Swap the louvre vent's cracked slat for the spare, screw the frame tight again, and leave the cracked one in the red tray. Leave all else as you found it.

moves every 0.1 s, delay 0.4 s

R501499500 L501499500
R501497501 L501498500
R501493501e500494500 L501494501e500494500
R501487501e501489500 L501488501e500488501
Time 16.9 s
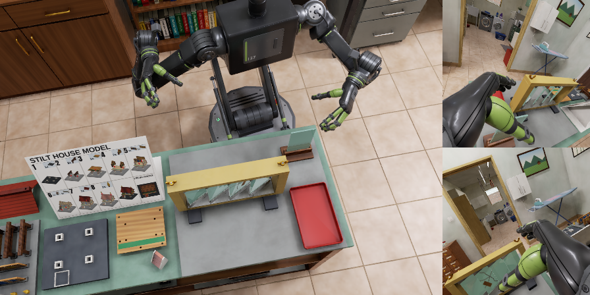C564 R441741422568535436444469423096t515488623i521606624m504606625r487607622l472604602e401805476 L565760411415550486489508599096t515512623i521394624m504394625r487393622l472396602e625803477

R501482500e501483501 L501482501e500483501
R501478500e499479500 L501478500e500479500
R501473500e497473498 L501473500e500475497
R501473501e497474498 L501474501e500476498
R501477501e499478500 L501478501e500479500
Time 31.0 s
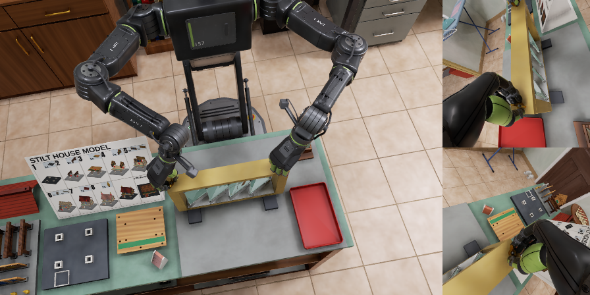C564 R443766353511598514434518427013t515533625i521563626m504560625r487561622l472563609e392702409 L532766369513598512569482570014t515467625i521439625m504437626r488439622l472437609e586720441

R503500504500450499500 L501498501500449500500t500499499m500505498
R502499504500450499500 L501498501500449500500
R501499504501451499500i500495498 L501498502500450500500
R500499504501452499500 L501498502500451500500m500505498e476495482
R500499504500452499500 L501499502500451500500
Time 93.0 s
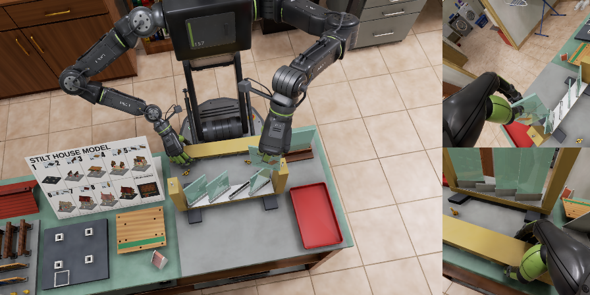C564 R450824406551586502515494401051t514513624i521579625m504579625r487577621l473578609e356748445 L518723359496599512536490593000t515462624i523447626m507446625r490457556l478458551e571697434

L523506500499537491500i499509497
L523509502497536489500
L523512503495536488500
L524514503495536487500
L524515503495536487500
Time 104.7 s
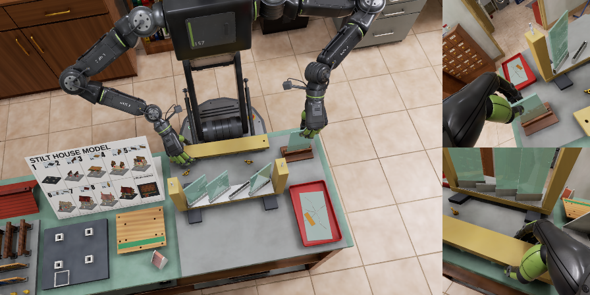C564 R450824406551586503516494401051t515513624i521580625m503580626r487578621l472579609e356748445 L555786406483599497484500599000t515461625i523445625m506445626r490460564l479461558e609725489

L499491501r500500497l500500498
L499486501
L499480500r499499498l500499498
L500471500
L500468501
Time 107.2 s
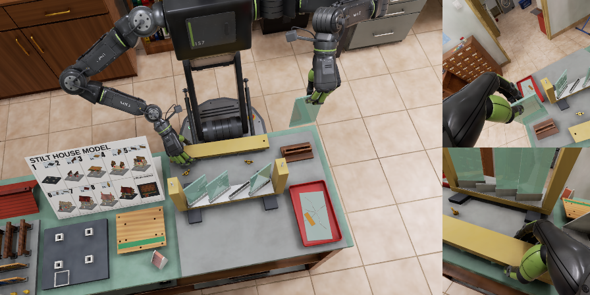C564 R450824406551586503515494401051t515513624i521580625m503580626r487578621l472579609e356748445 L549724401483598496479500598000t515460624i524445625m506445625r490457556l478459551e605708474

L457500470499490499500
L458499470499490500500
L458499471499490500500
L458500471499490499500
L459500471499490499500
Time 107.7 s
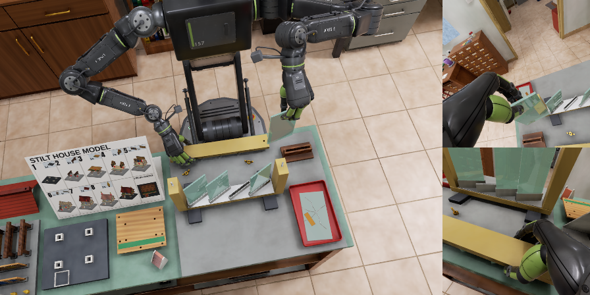C564 R450824406551586503516494401051t515513624i521580625m503580626r487578621l472579609e356748445 L527723385486599494461500592000t515460624i524445625m506445625r490457556l478459551e588698448

L460501472499490500500e450492475
L468507477498492500500e460497482
L478515484498494501500e473505487
L492527493498496502500
L502536499497499503500
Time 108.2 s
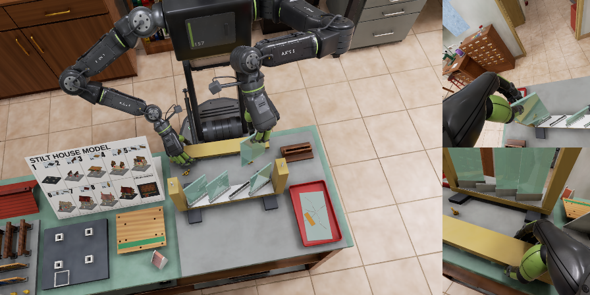C564 R450825406551586503516494401051t515513624i521580625m503580626r487578621l472579609e356748445 L504724367488599491444501583000t515460624i524445625m506445625r490457556l478459551e562693430

L507541503497500504500
L507541504497500504500
L507541504497500503500e514521501
L506541505497500503500
L506537505498500503500
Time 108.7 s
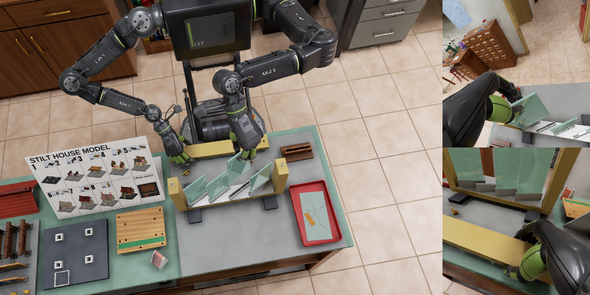C564 R450825406550586503515494401051t515513624i521580625m503580626r487578621l472579609e356748445 L499740363485598486439502579000t515460624i524445625m506445625r490457556l478459551e559702426

L505531503499500502500
L503524502
L502518502
L501509502
hold
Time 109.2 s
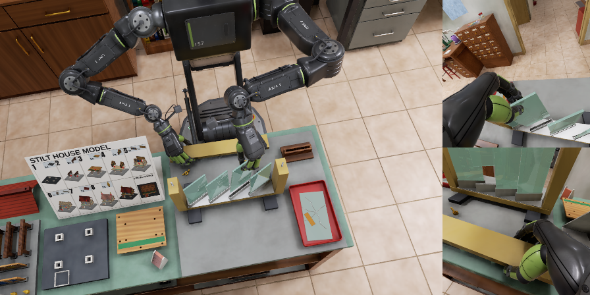C564 R450825406551586503515494401051t515513624i521580625m503580626r487578621l472579609e356748445 L502761364480596482439502579000t515460624i524445625m506445625r490457556l478459551e565714427

hold
hold
hold
hold
L502497501
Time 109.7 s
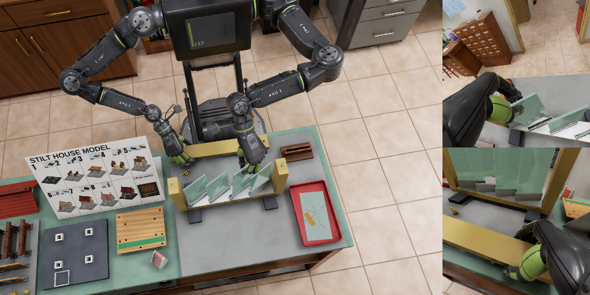C564 R450825406551586503515494401051t515513624i521580625m503580626r487578621l472579609e356748445 L502767364480596482439502579000t515460624i524445625m506445625r490457556l478459551e566717427

hold
hold
hold
L499501503499501501500
L498504505498501502500
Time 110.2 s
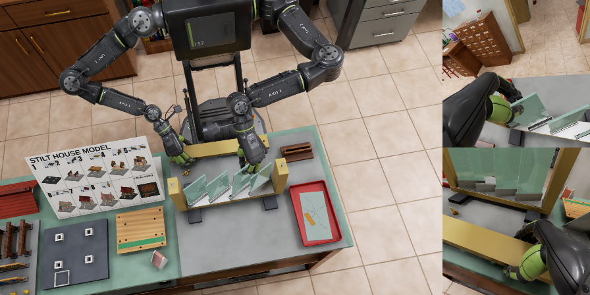C564 R450825406551586503516494401051t515513624i521580625m503580626r487578621l472579609e356748445 L502766364480596482439502579000t515460624i524445625m506445625r490457556l478459551e566717427

Rt501551480m501484496r500494500l500498500 L498505506498501502500e502501501
L498504506
L499503504499501501500
Rr501493499l501497500 L500503503
L501503502
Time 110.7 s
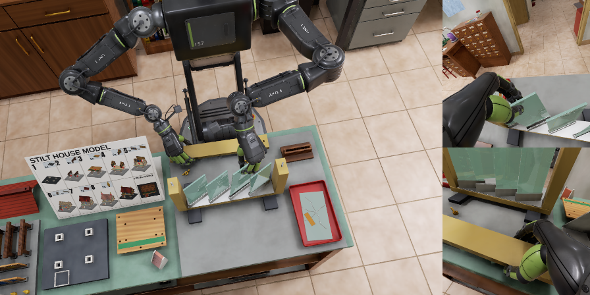C564 R450825406551586503515494401051t515513624i521580625m504580626r487578621l472579609e356748445 L501768365478596480440503580000t515460624i524445625m506445625r490457556l478459551e567717427

L501503501
L501503501
L501503501
L502502502500500500500
L502500502501500499500
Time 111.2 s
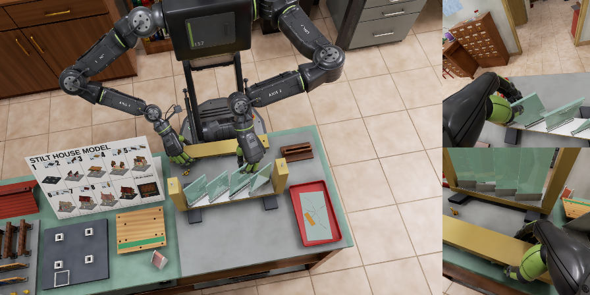C564 R450825406551586503515494401051t515513624i521580625m504580626r487578622l472579609e356748445 L500771366477595480441503580000t515460624i524445625m506445625r490457556l478459551e567719427

L500499501502500498500
L497499499502500497500
L495499497502500496500t503483494i498509497
L494500496503500496500
L494501496503500496500
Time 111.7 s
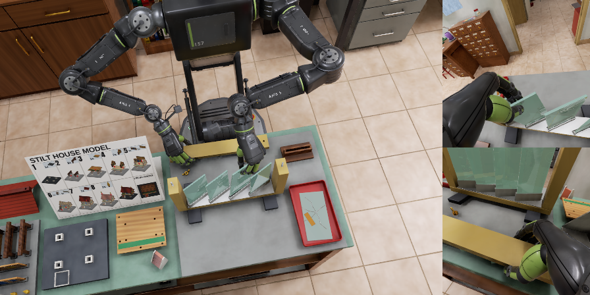C564 R450824406551586503515494401051t515513624i521580625m504580626r487578622l472579609e356748445 L500773366479596482441502581000t515460624i524445625m506445625r490457556l478459551e566719427

L495503497503500496500
hold
L500500501
hold
L501498501
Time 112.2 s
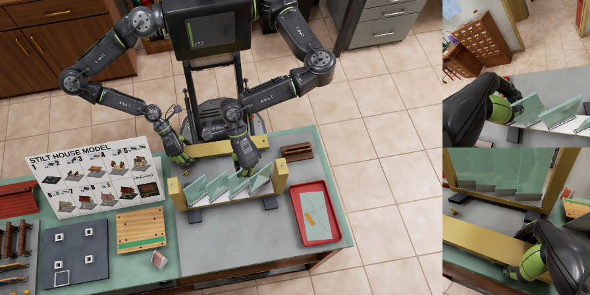C564 R450825406551586503515494401051t515513624i521580625m504580626r487578622l472579609e356748445 L497774364486598487441502581000t515460625i524445625m506445625r490457556l478459551e559719423

L500499501
L499503501499500500500
L499507502
L500509502
L501508501
L501506501
L501503501
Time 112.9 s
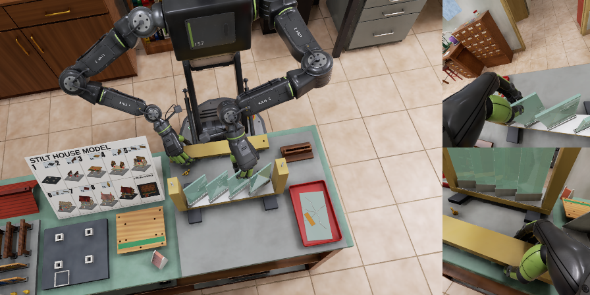C564 R450825406551586503515494401051t515513624i521580625m504580626r487578622l472579609e356748445 L497776364487598487441503581000t515460625i524445625m506446625r490457556l478459551e558720423

L501501502
L501501502500500499500
hold
L501501501500500500500
L501502501t502487495i498507497m500506497
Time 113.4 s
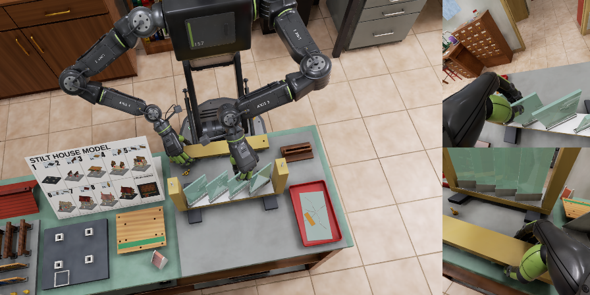C564 R450824406551586502515494401051t515513624i521580625m504580626r487578622l472579609e356748445 L497779364487598486441503581000t515460625i524445625m506446625r490457556l478459551e558722423

L501501501t501495499i499502499m500502499
Lt500501500i500499500m500499500
L500500502t500503500i500497500m500497500
Lt500505500i500495500m500495500
L501498501t500510499i500490500m500490500r500502504l500501502
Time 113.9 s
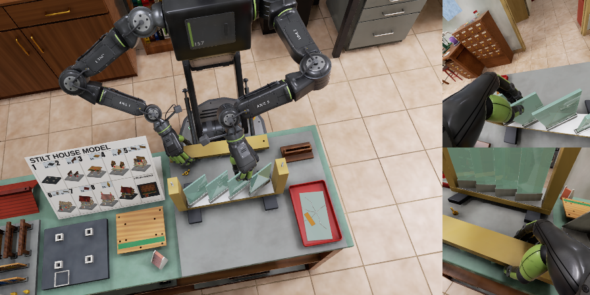C564 R450824406551586502515494401051t515513624i521580625m504580626r487578622l472579609e356748445 L497779364487598486441504581001t515461625i524445625m507445625r490457556l478459551e558722423

L501496501t500508500i500493500m500493500l500502505e499495499
L501492501t500504500r500502507l500501504
L501486502r500500504
L501477502r500500504l501500502
L501471501
L501479501r500500502l500500502
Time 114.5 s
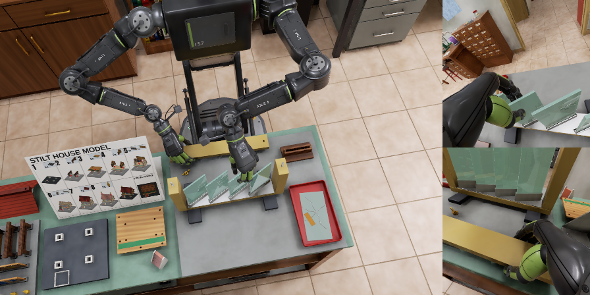C564 R450824406551586503515494401051t515513624i521580625m504580626r487578622l472579609e356748445 L497779364487598486441504581020t515471624i524435625m507436625r490459559l478460555e557720423

Ll500500502
Lr500501501
Lr500501501
hold
Ll500501501
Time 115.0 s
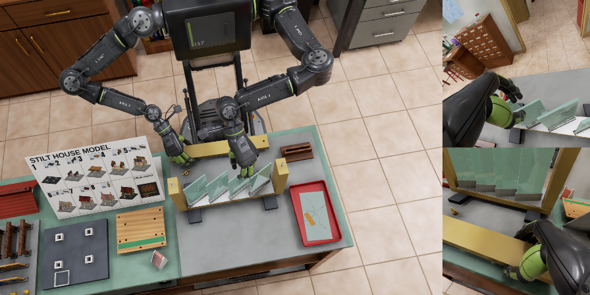C564 R450824406551586502515494401051t515513624i521580625m504580626r487578622l472579609e356748445 L497769364487598486441504581021t515471625i524435625m507435625r490459565l478460558e558716423

hold
L501500501
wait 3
L509497522503505505500e523498510
Rr501492498l500497500 L516495543505511510500e547500522
L521495551506513512500e552502529
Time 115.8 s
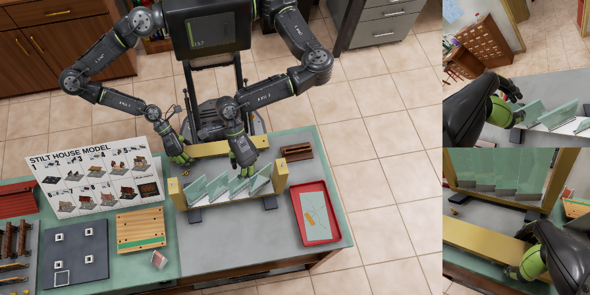C564 R450824406551586503515494401051t515513624i521580625m504580626r487578622l472579609e356748445 L497769364487598486441504581021t515471625i524435625m507435625r490460566l478461560e558716423

L520497549506513511500
L515504546504512510500
L511511542501511509500
L508521537499510508500
L506529533497509506500
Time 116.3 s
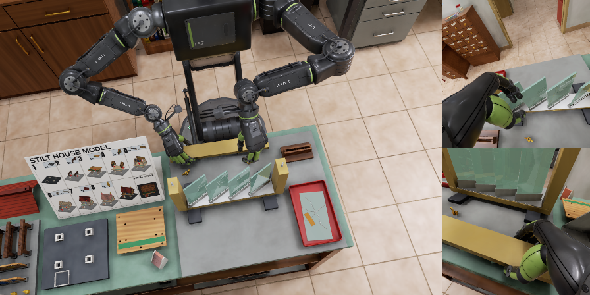C564 R450824406550586502515494401051t515513624i521580625m504580626r487578622l472579609e356748445 L504768383471596498456489589021t515471625i524435625m507435625r490460566l478461560e579717435

L503538530494507505500e516527524
L499543527491505504500e512531521
L498546525490505504500e507535521
L497548525490505504500e506537523
L497548525490505504500
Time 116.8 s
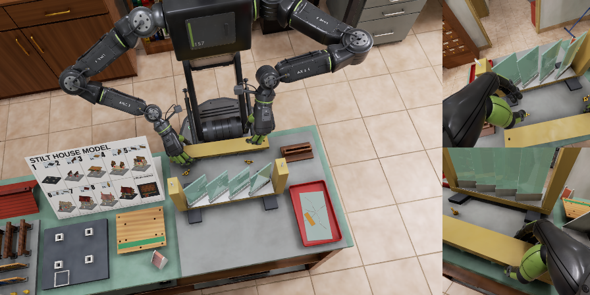C564 R450824406551586503515494401051t515513624i521580625m504580626r487578622l472579609e356748445 L507781402459591500474489596021t515471625i524435625m507435625r490460566l478461560e594728450

L498544523490505503500
L499527515
L500508506
L500499500499500500500
hold
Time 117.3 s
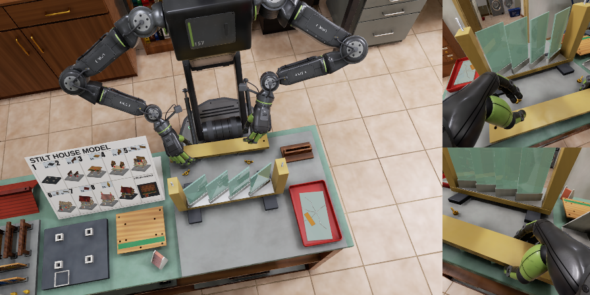C564 R450824406551586503515494401051t515513624i521580625m504580626r487578622l472579609e356748445 L505806415452587488484505599021t515471625i524435625m507435625r490460566l478461560e596748463

hold
L501499501
hold
Lt500501500i500498501
Lt499510502i500488503m500494502r500501505l501500501
Lt499524502i499474502m499480503r499499525l502503513
Lt500534499i498469499m498467501r496473550l499490537
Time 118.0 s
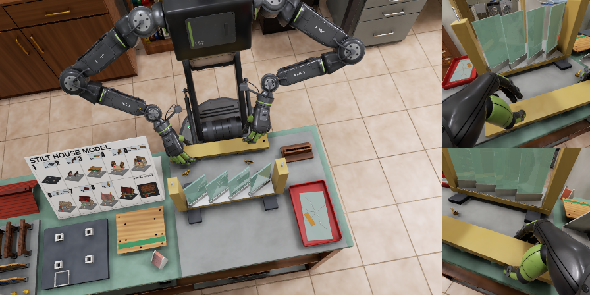C564 R450824406551586503515494401051t515513624i521580625m504580626r487578622l472579609e356748445 L505809416451586486484507598021t515471625i524435625m507435625r490460566l478461560e596750465

Lt501531496i497473496m498468498r497442548l493458546
Lm498479497r499442527l491438527
Lm499490498r501466506l495451505
Lr501484498l499474493
Lr500491498l501490495
Ll500495497
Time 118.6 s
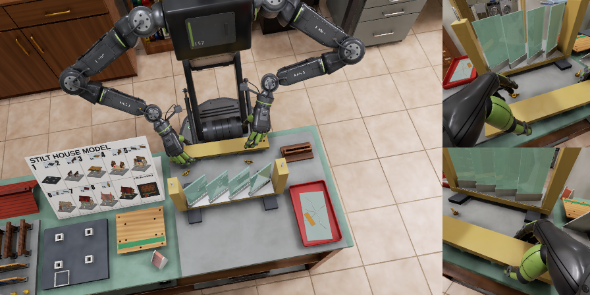C564 R450824406551586503515494401051t515513624i521580625m504580626r487578622l472579609e356748445 L505809416451586486484507599094t515508624i521398625m505400627r487420623l475436608e596750465

hold
hold
hold
hold
hold
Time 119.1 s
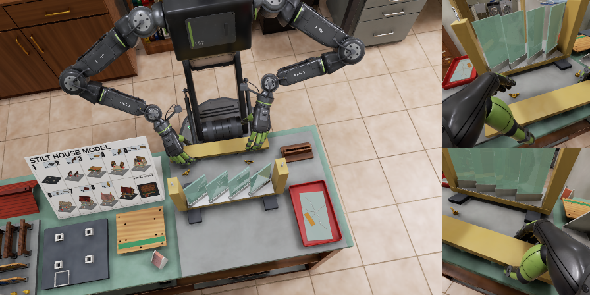C564 R450824406551586503515494401051t515513624i521580625m504580626r487578622l472579609e356748445 L505809416451586486484507598096t515513623i521395624m504394625r488393622l473398604e596750465

hold
hold
hold
Rt502551480m500484496l501496500
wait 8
L500506501t500487502i500506501m500507500r500507500l500506503
L500513501t500484502i500512501m500512500r500512500l500510505
L500515501t500491501i500513501m500512500r500511500l500509504
L500514501t500496500i500504500m500505500r500504500e497505499
L500514501t500498500i500503500m500505500r500504500e497505498
L500513501t500496500i500501500m500501500r500504500
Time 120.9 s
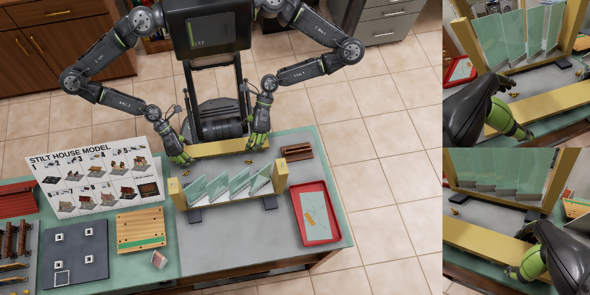C564 R450825406551586503516494401051t515513624i521580625m504580626r487578622l472579609e356748445 L505812416451586486484507598086t515502625i521402626m504401625r488400622l472404606e596751465

L500512501t500498500i500502500m500503500
L500511501t500495500i500502500
L501511501t500501500i500499500m499500500
L500510501i501500500m500501500l500498500
L500506502
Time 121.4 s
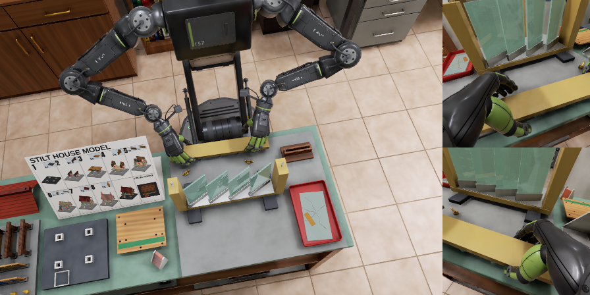C564 R450824406551586503516494401051t515513624i521580625m504580626r487578622l472579609e356748445 L504819416451586486484507598073t515496625i521409626m504408625r488409622l472408608e594755465

Lt500501500i500501500l499502501
Ll500505502
Ll499504502
Lt500496500i500504500m500505500r500504500l499501501
Ll499499500
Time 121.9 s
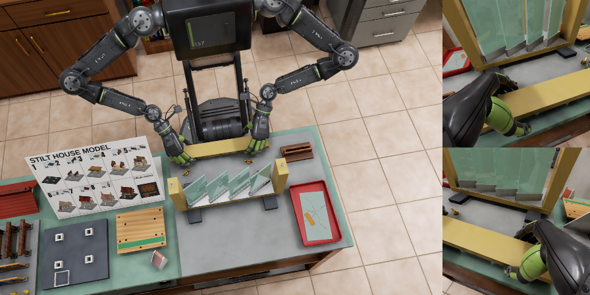C564 R450824406551586503516494401051t514513624i521580625m504580626r487578622l472579609e356748445 L505823416452586486484507599072t515497625i521410626m504410625r488409622l473406607e593757466

Lm500505500r500505500
Lt500496500i500504500m500501500r500505500
Lr500505500
Lt500496500i500499500m500499500r500505500
Lt500496500r500499500
hold
Lt500496500
